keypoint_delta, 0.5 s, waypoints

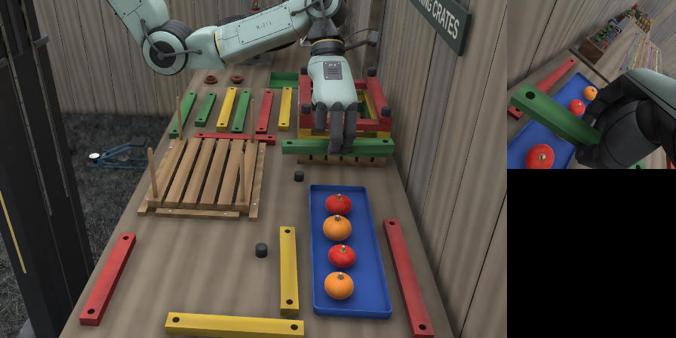R 165 454 859, 0 100 0, 1 0 -100, 24, tips 20 34 149, 31 77 150, 8 77 150, -13 52 67. Base. Camera 1483, 0 52 86, 100 0 0

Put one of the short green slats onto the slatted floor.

R497498500501500486500500515t502526492i498487496m499487495r500500500 B411501483
